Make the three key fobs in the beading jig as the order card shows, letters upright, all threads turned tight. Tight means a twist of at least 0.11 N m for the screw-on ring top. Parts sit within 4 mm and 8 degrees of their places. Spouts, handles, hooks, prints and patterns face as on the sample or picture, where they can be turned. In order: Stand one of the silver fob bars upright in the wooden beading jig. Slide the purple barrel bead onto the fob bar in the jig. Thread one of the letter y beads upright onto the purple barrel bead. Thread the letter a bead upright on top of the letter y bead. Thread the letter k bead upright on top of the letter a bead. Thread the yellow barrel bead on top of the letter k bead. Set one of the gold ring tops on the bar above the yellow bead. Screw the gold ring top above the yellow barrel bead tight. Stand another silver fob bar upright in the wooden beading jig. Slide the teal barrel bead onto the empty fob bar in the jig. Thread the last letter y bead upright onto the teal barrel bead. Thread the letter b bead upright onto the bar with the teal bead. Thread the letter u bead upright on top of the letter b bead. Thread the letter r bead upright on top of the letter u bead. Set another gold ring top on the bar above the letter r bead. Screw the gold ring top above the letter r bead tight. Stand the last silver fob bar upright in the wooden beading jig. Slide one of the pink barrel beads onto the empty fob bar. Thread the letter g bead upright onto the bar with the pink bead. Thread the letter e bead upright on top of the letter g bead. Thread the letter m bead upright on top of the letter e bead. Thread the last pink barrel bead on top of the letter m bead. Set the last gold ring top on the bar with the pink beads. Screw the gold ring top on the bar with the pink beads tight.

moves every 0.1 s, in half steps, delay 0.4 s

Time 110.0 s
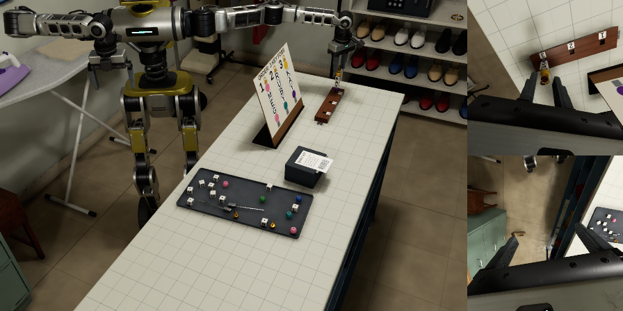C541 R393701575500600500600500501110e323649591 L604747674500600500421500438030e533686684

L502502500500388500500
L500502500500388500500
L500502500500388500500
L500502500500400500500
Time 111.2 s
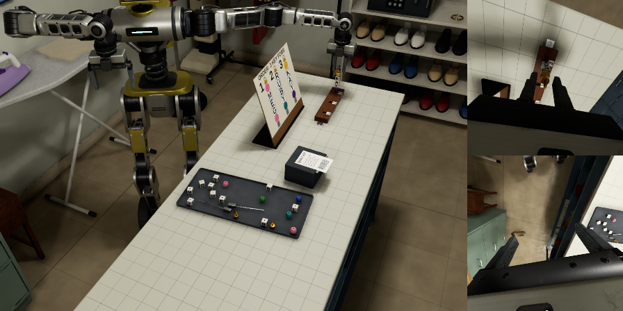C541 R394701575500600500600500501110e323649591 L604748674500600500592500461030e533688684

hold
L500500500500524500500
L500500500500570500500
L500500500500602500500
L500500500500610500500
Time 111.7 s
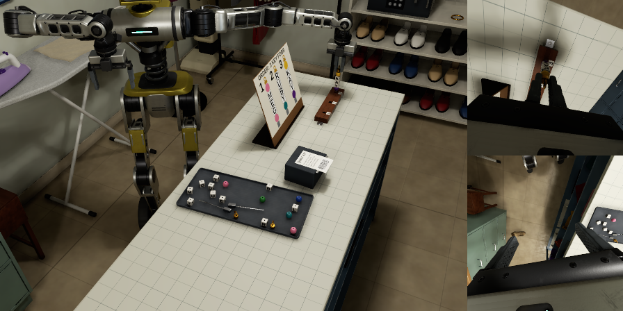C541 R393701575500600500600500501110e323649591 L604748674500600500592500461014e533688684

L500500500500612500500e500504498
L500500500500612500500
L500500500500612500500
L500500500500612500500
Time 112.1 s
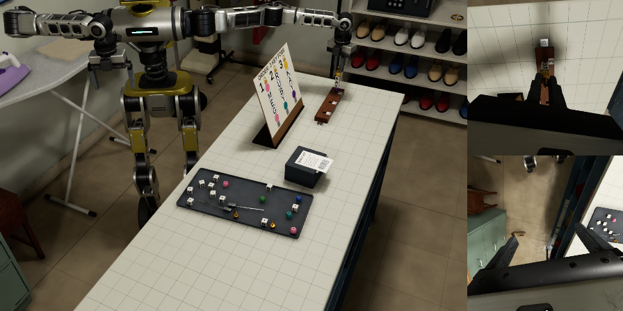C541 R393701575500600500600500501110e323649591 L604748674500600500566500425014e533688684

L500500500500612500500
L500500500500612500500e498504500
L500500500500612500500
L500500500500612500500
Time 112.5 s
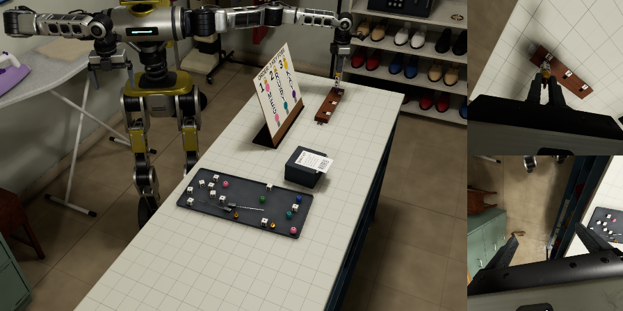C541 R393701575500600500600500501110e323648591 L604748674500600500489500401014e533687684

L500500500500612500500
L498500500500612500500
L500500500500600500500e502502498
L500500500500578500500
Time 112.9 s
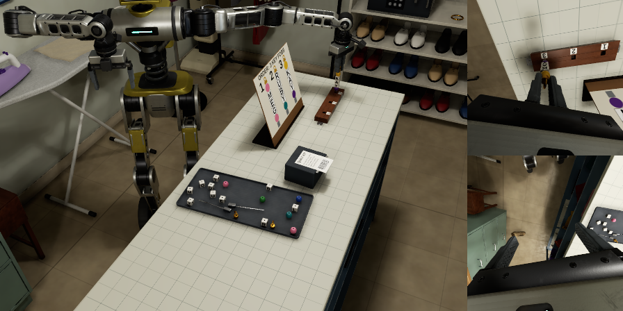C541 R393701575500600500600500501110e323648591 L604748674500600500419500441014e533687684

L500500500500550500516
L500500500500522500500
hold
hold
